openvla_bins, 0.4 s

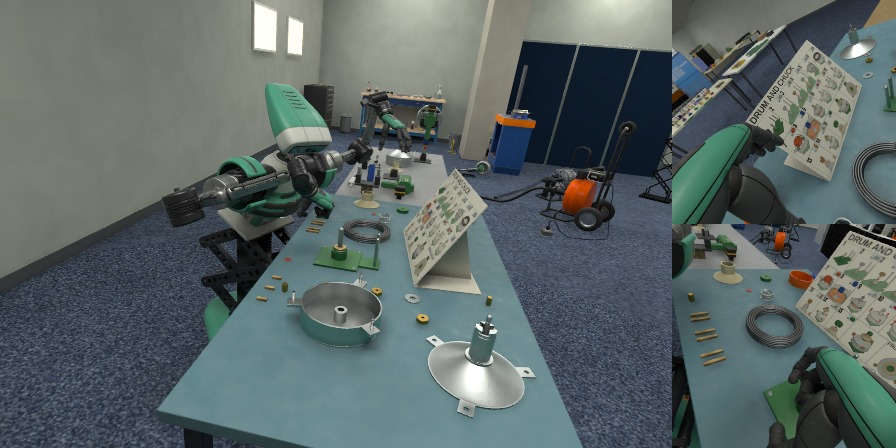R -73 -24 1289, -27 72 64, 87 -10 48, 31, tips 16 15 107, 16 78 107, 6 43 74, -10 40 66, -22 39 59. L 221 -298 1570, -5 98 21, -69 -19 70, 96, tips 15 12 123, 21 -106 124, 4 -106 125, -13 -107 122, -28 -104 102. Base. Camera 598, 8 -93 -37

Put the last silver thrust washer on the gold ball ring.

187 151 92 125 177 145 82 128 128 128 128 128 128 128 128 128 128 128 128 128 128 128 128 128 128 128 128 128 255 128 128 128 128 128 128 128 128 128 128 128 128 128 128 128 128 128 128
